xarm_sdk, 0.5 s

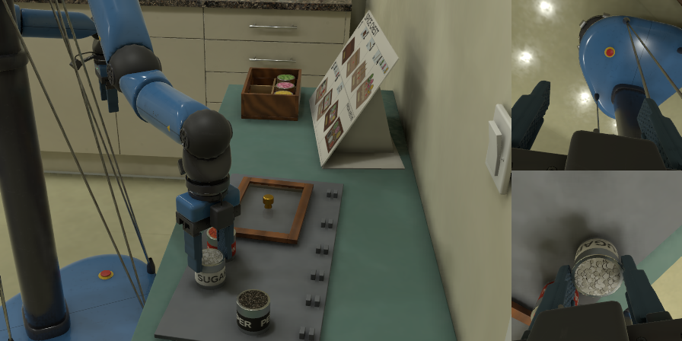R 131 -756 910, 0 0 -100, -96 -28 0, 51. L 165 216 827, 0 0 -100, 0 -100 0, 94. Base. Camera -162 -1616 1542, 35 81 -46, 92 -40 1
right.set_servo_cartesian([130.6, -756.0, 910.1, 179.8, 0.0, -73.7])
right.set_gripper_position(458)
left.set_servo_cartesian([165.0, 215.6, 827.0, 180.0, 0.0, -0.1])
left.set_gripper_position(850)
base.move(0.0, 0.0, 0.0)

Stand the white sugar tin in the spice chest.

right.set_servo_cartesian([136.8, -744.9, 967.9, 179.7, -0.5, -73.2])
right.set_gripper_position(369)
left.set_servo_cartesian([165.1, 215.7, 827.0, 180.0, 0.0, -0.1])
